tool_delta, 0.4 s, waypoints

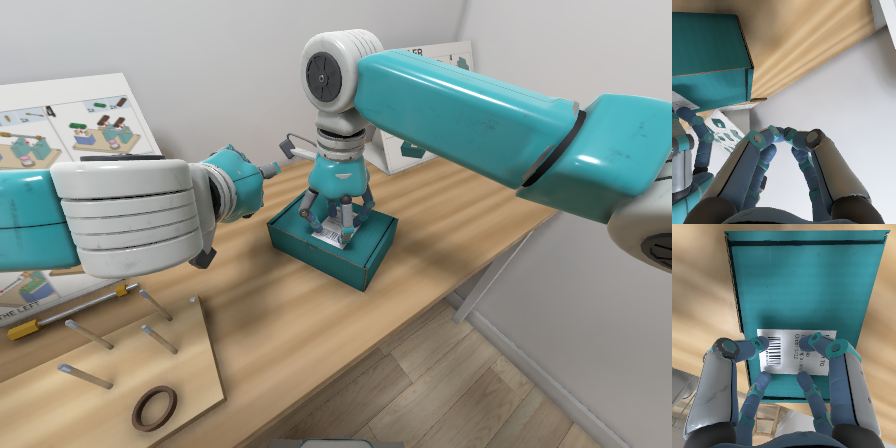R 2 269 287, -3 100 0, 97 3 25, 48, tips 0 -31 123, 30 0 123, 0 30 123, -31 0 124. L -126 203 313, 3 46 89, -91 37 -16, 14, tips 0 6 123, 5 0 123, 0 -21 123, -21 0 123. Base. Head 1 43. Camera 1169, 0 69 73, 100 0 0

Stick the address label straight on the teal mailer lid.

R500501502500500500499t500500500i500500500m500500500r500500500 L499501501500500500486t500501498i498500496m500506500r506500500 B500500500 E500500
